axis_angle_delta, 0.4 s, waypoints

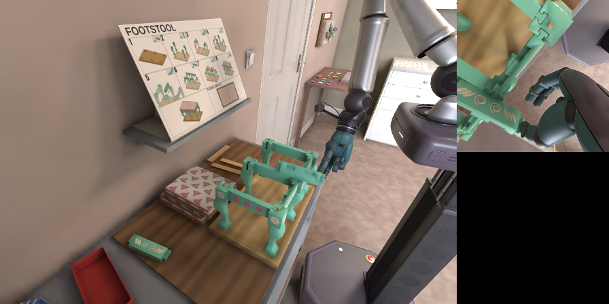R 334 156 231, 22 92 -33, -4 -33 -94, 30, tips 15 24 124, 24 69 125, 6 70 124, -10 40 65, -21 39 59. Base. Camera 411 785 659, 30 -78 -55, -93 -36 1

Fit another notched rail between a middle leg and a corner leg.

position: -0.8 0.4 2.0; rotation: -0.99 0.04 -0.14 16.9; gripper: 2.9; thumb: 0.0 -0.1 0.0; index: 0.0 0.1 0.0; middle: 0.0 0.0 0.1; ring: 0.0 0.0 0.2; little: 0.1 0.0 0.1
base: 0.0 0.0 0.0
